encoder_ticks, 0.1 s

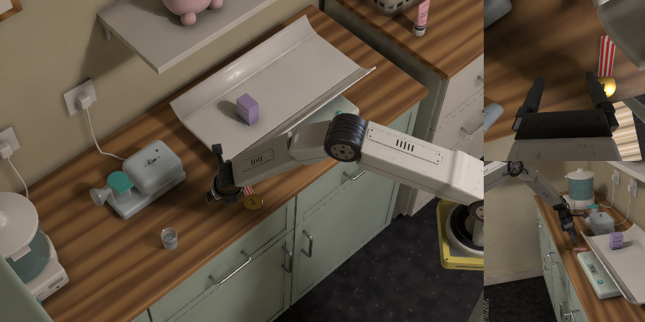R joints 13 70 68 -31 32 75, 687 -183 33, 17 -32 -93, -89 -46 0, 68. Camera 515 896 1687, 6 -58 -81, -100 -7 -3
2191,2840,2822,1693,2415,2904,68

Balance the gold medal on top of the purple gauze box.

2191,2826,2849,1671,2441,3021,68
